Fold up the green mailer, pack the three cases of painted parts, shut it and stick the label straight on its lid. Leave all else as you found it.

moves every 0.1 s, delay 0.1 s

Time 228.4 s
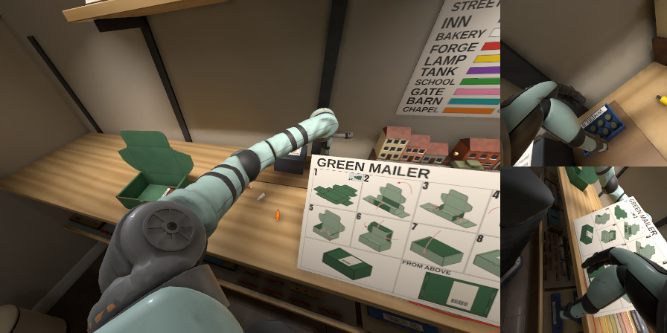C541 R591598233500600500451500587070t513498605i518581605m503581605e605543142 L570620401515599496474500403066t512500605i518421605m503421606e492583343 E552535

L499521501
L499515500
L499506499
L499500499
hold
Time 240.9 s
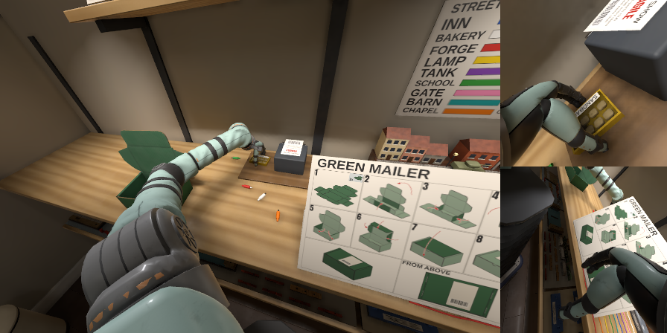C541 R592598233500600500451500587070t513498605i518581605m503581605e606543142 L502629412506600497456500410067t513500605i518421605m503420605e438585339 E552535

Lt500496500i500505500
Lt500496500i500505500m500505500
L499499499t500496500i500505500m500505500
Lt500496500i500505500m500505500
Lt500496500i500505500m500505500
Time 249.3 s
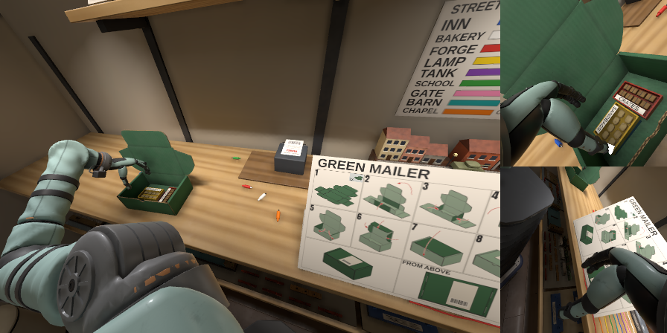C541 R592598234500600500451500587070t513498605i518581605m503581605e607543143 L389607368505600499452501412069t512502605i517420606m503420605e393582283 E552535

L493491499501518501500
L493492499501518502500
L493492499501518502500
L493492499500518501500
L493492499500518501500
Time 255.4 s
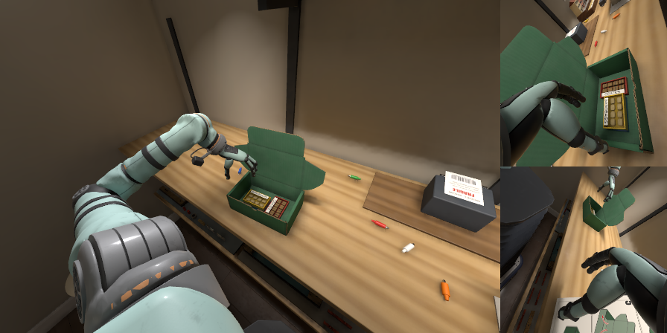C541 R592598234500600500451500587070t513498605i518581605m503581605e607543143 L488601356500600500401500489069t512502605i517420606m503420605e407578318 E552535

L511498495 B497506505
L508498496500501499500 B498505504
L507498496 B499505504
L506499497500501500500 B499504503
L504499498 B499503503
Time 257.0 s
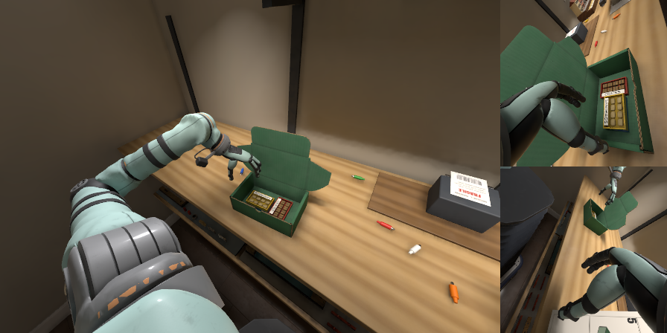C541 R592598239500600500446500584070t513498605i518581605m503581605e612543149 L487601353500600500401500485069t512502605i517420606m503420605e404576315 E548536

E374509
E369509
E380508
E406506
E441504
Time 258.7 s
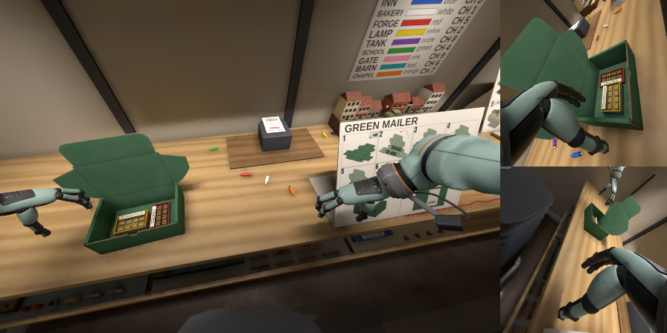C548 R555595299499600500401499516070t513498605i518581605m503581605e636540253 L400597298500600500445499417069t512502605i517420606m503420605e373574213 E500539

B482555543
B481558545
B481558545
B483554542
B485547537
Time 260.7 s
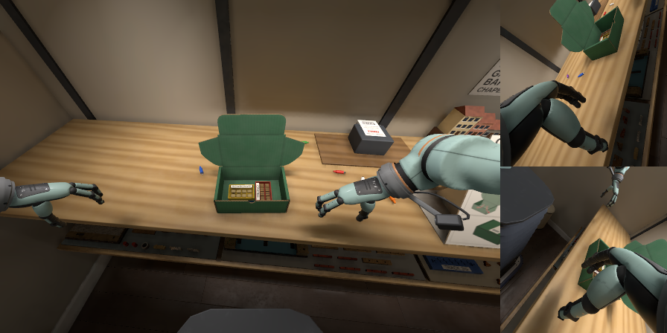C547 R556595300500600500401500516070t513498605i518581605m503581605e636540254 L410596304504600504431505428064t513499605i517421606m503421605e373573219 E500539

L531493517505518496500t500494500i500504500m500503500
L531493516506518496500t500503499i500499499m500501500
L532493516506518496500e504509533
R500498501501499501500t500503500i500497500m500497500 L531493517505518496500m500499500e507511537
R497496512502495503500t500504500m500498500 L531493517505518496500t500502500
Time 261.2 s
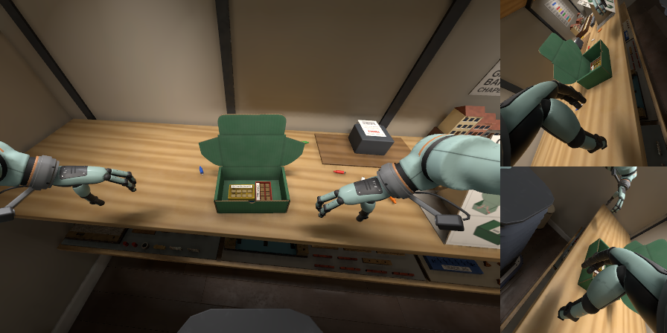C547 R556595300500600500401500516070t513498605i518581605m503581605e636540254 L426594313512599510413515453062t513498604i518423605m503423605e373574233 E500539

R494494523504490506500t500515501i499490501m501494500 L532493517506518496500
R493493528505488508500t500503500i500497500m500498500 L532493518506518496500
R494493529505488508500t500498500i500501500m500499500 L531493518505517496500
R494493528505488508500t500494499 L531493516505517496500
R493492528505488508500 L531493516505518496500
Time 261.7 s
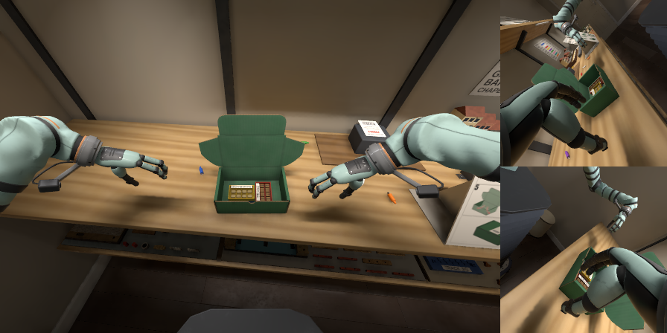C547 R552592313487599506401487496060t513504605i518576606m503577605e634547263 L443591323522597513404524486064t513499604i518422605m503422605e379580254 E500539

R493492528505488508500 L531493516505518496500
R493493528505488508500 L531493517506517496500
R493493529505488508500 L531493517506517496500
R493493529505488508500 L530494517505517496500
R493493529506488508500 L530494516505517497500
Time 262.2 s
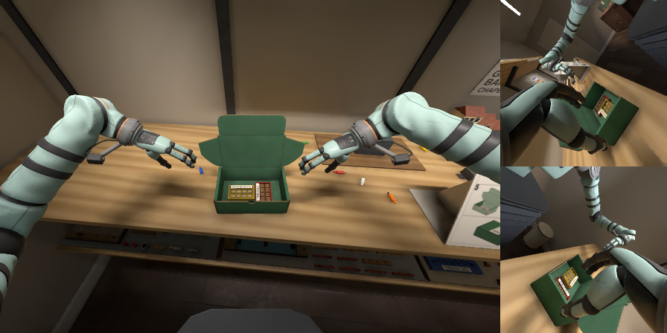C547 R548589330470595509408473472064t513501604i518578605m503577605e626557276 L460588333533594512407530521064t513499604i518422605m503422605e392582274 E500539

R493493526505489507500e476516525 L529493515505516497500
R495495515503494504500e483512516 L518495509503510498500
hold
R499497498501500500500
R500498497
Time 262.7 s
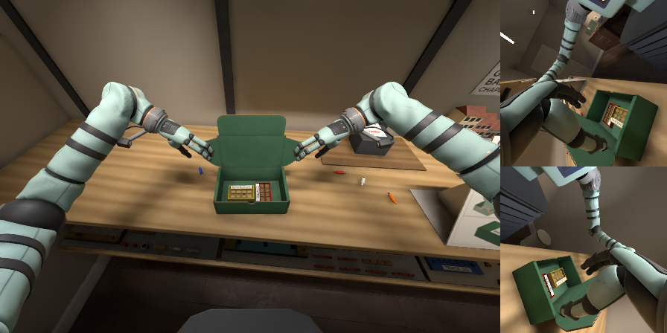C548 R545587339461591509415467459064t513501604i518578605m503577605e617563285 L470587338538592510414532540064t513499604i518422605m503422605e404581286 E500539

hold
hold
hold
R500499500
L499499499
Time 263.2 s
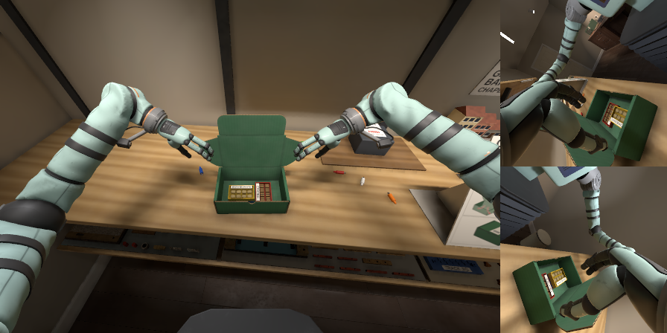C548 R545587339460591509415467458064t513501604i518578605m503577605e617564285 L470587338538592510414532540064t513499604i518422605m503422605e404581286 E500539

hold
hold
R500499500
hold
Re497507502
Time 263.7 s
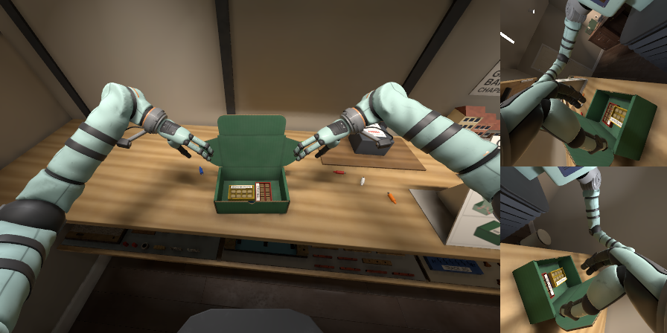C548 R545587340460591509415467458064t513501604i518578605m503577605e617564286 L469587338538592510414532540064t513499604i518422605m503422605e404581286 E500539

R499498498e494518502
Re490526503
Re487528503
R500499499e484529504
Re483527504
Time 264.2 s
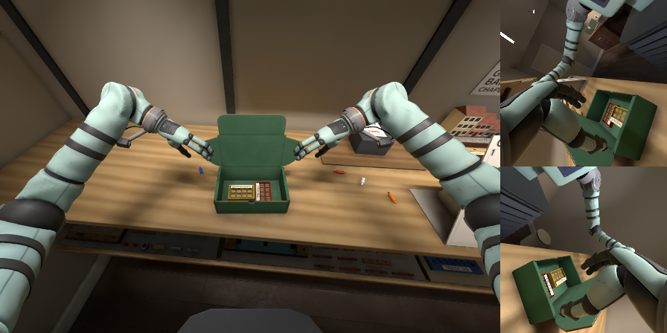C548 R545587339460591509415467458064t513501604i518578605m503577605e612576286 L469587338538592510414532540064t513499604i518422605m503422605e404581286 E500539

hold
hold
L500498498
hold
hold
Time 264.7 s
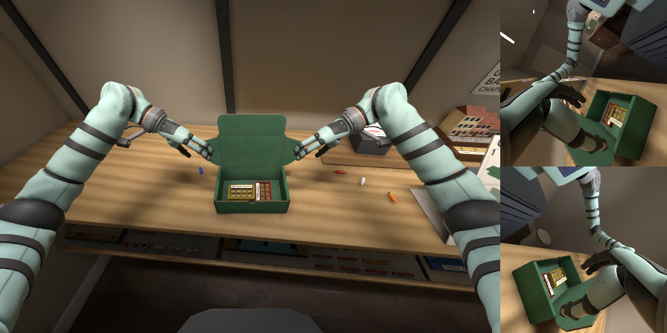C548 R545587339461591509415468458064t513501604i518578605m503577605e610580287 L469586338538592510414532540064t513499604i518422605m503422605e404581286 E500539

R498501514 L501502515
R495504528 L503504531
R492505533500501499500 L505505536
R491503530 L508504532501500500500
R488500517 L512500517
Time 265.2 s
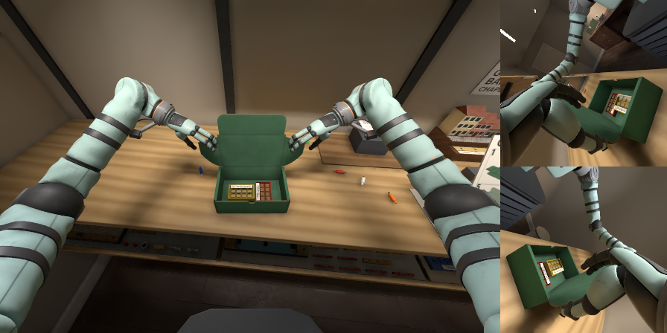C548 R542589352461592508415468459064t513501604i518578605m503577605e600576294 L472589352539592509414533540064t513499604i518422605m503422605e414576294 E500539

R484498503 L515498503
R483497497 L516497498
R484498498 L516498498501499500500
R489498498499504500500 L511499497499495500500
R495499497498509499500 L504499497497491501500
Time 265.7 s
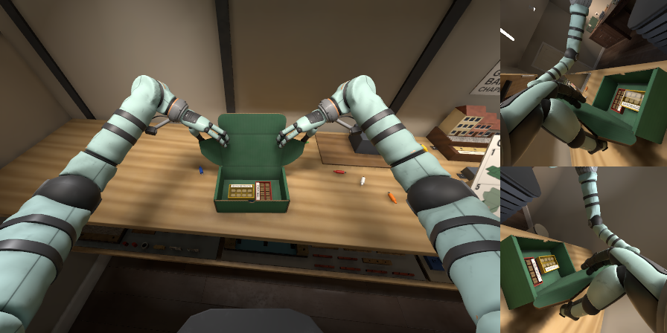C548 R534589354462592509414468460064t513501604i518578605m503577605e595576297 L479589354539592510414532539064t513499604i518422605m503422605e418577296 E500539

R498499494498513499500 L501498495498488501500
R498498493499514500500e509513489 L502498493499486500500
R498498493500514501500 L502498492500486499500
R498498493500514501500 L502498493500486499500
R498499494500514500500 L502499494500485500500
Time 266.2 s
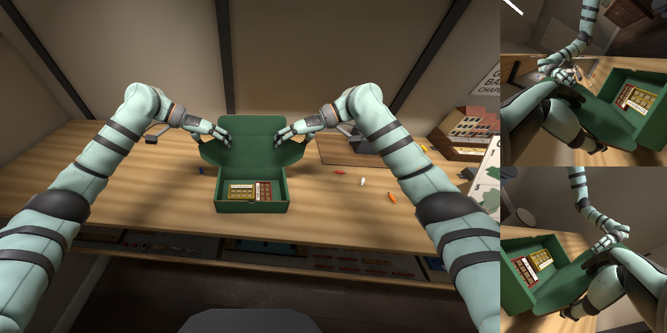C548 R533589351465592516407468483064t512500604i518578605m504577605e601582292 L480589351535592517407532517065t512500604i518422605m504423605e413581292 E500539

R498499494500515500500m500501501 L502498494500485500500e492511490
R495499493500516500500 L504499493500484500500t502499500
R493498493500517500500t502501501m499502501 L507499493499483500500
R493498493499518501500m499502500 L508499493499482500500t503499500
R492499494499518501500t503502501 L508499493499482499500
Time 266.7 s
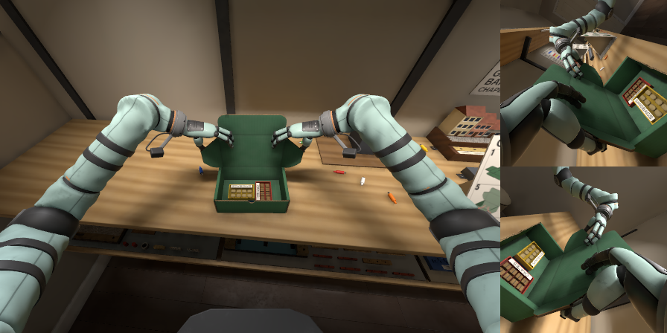C548 R531589349472593525406468511065t511500604i518578605m504577606e607585287 L482589349528593525406532487064t511499604i518422605m504424605e407586286 E500539

R490499494499515501500 L509498494500485499500t503499501
R489498495500511501500 L511498496500489499500t504499501m499498500
R489499496500510500500t502500500m499500500 L512499497499490499500m499497500
R488499497499509500500t501506500i500496500m500498499 L512499496499491500500t503498500i500502500m499500500
R488498497500506500500t501514500i500491500m500494499 L512499497501494500500t502493500i500504500m500502500
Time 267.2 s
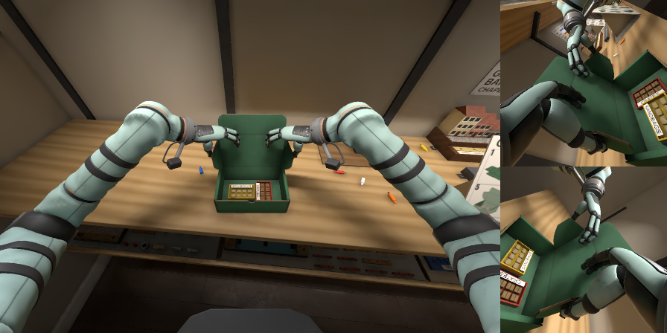C548 R526589347478593530412468534065t512500605i518578605m503577606e608586285 L487589347522593530412533465065t512500605i518422605m504424605e407587285 E500539

R488499498502502500500t502524499i499485500m500492499 L512499498502498500500t501488501i500508501m500504500
R488499499502500500500t501499500i500502500m500501501 L512499499t501486501i500508501m500504500
R489498499502500500500m500504501 L511498499502500501500t501500500i500498500m500498500
R493498499t501487499 L507498499t501504499
Rt502492499 Lt502507499
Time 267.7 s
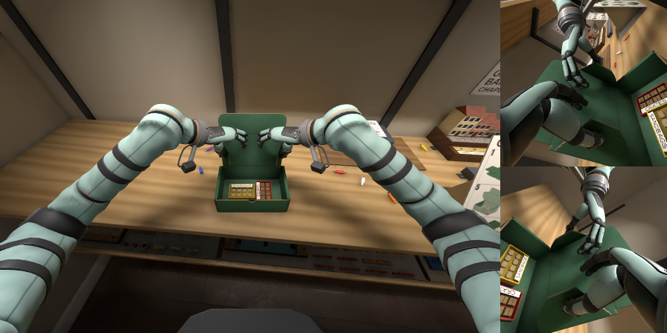C548 R520589347479592533413467537059t512504605i518574606m503575606e604587287 L493589347520592534413533463055t512494605i518428606m503426605e410588287 E500539

hold
Lt502501500
Rt501501500
Rt501502500 L499499498t501499500
Rt501503501 Lt501498500
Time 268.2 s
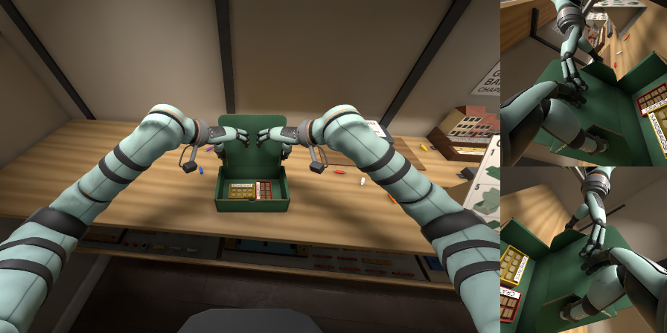C548 R520589347479592533413467537066t513498604i518576605m503576606e604587288 L493589347520592534413533463064t513501604i518424605m503424605e410588287 E500539

Rt501503501 L499498498
Rt501504501 Lt501497501
Rt501505501
Rt501505500 Lt501497501
Rt501505500 Lt501496500
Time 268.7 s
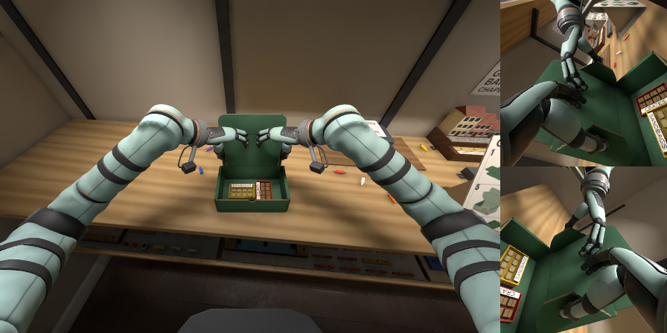C548 R520589347479592533413467537063t513500605i518576605m503576606e604587288 L493589346520592534413533463063t513500605i518424605m503424605e410588287 E500539

hold
Rt500504500
R504497498499500501500t500502500i500501500m500501500 L495497499498500499500i500499500m500499500
R513494497496499502500 L487494498495500497500
R520490496495496502500 L480490496495504498500
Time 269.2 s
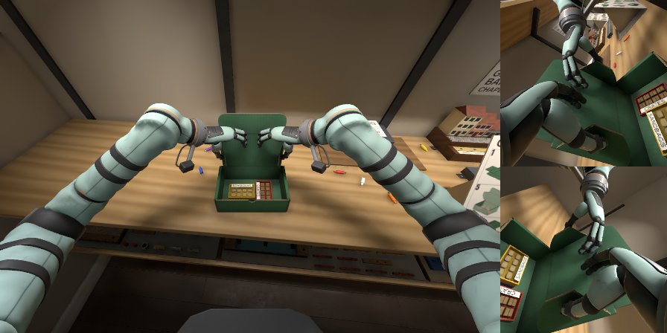C548 R521589346478592532413467537062t513502604i518576605m503577606e604587287 L492588346521592532414533462062t513498604i518424605m503423605e409587286 E500539

R522486496498490500500i500501500 L477487496498510500500t500499501i500499500
R525485496500487500500i500496500m500495500 L475485496500512500500t499498500i500505500m500505500
R528486497500489500500t500501500 L472486497501511500500t500492500m500503500
R528489498499494501500i500491500 L472489498499506499500t500485499i500509500m500505500
R526492498497500503500i500496500m500495500 L474492499497500497500t500499500i500501500m500502500
